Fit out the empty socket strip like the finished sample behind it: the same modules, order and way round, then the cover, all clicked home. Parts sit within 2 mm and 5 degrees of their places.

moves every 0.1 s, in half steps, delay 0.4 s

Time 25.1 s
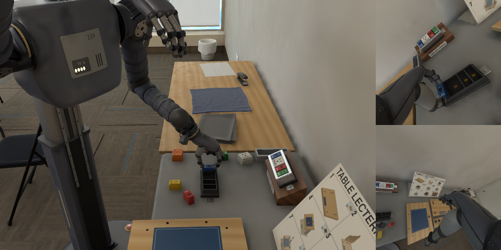C530 R483553432500600500581500441096t515488623i521606624m504606625r487607622l472604602e427503374 L513682487500600501400500500034t515477624i524428625m506428625r490459562l478460557e441625553

Lt500493499i500504500m500505499
Lt500501500i500499500m500499500r500500501l499500500
Lt500502500i500498500m500498500r500500501
Lt500503500i500497500m500496500
Lt500504500i500496500m500496500
Lt500505500i500496500m500496500r500500501l501500501
Lr500500502l501500502
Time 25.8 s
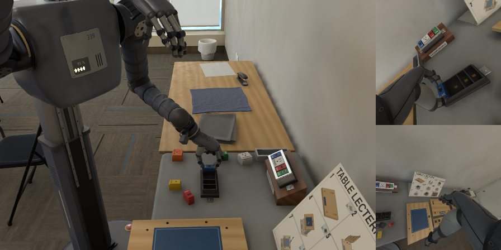C530 R483553432500600500581500441096t515488623i521606624m504606625r487607622l472604602e427503374 L513682487500600501400500500035t515478625i524428626m507428626r490459561l478460555e441625553

hold
Lr500500502l500500502
Lr500500502l500500502
L500498500t500505500i500495500m500495500
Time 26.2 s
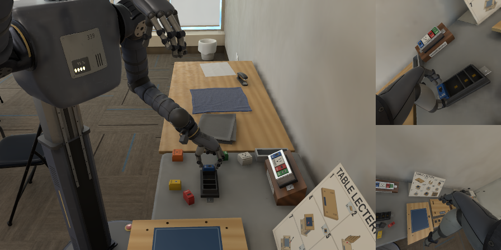C530 R483553432500600500581500441096t515488623i521606624m504606625r487607622l472604602e427503374 L513682487500600501400500500044t515482624i524424626m506423626r490459562l478460556e441625553

L500492500r500500502
L502480502r500501501l500501501
L506466503500498500500
L524464515500494500500e521496509
L552474532500488500500l501500500
L574488543500484500500
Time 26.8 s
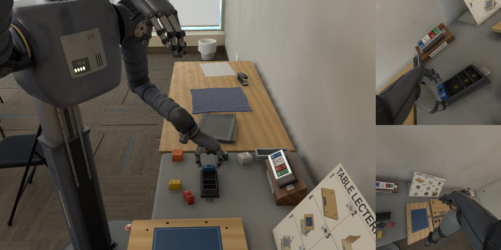C530 R483553432500600500581500441096t515488623i521606624m504606625r487607622l472604602e427503374 L513681487500600500400500500052t515487624i524419626m506419626r490459565l478460559e441625553

L581496550500480500500
L583500550500478500500
L581500550500478500500e545502492
L577500547500478500500e545502490
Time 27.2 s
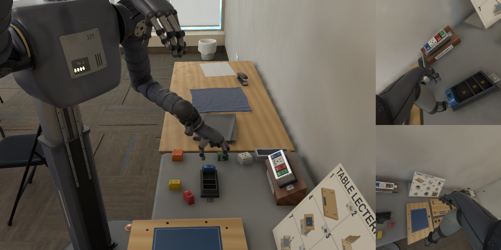C530 R482553432500600500581500441096t515488623i521606624m504606625r487607622l472604602e427503374 L518674490501600500400501495055t515488624i524418625m506418626r490460566l478461559e445624554

L568502542500478498500e538504485
L555510533502480498500
L537522523502486500500
L520524512500492500500
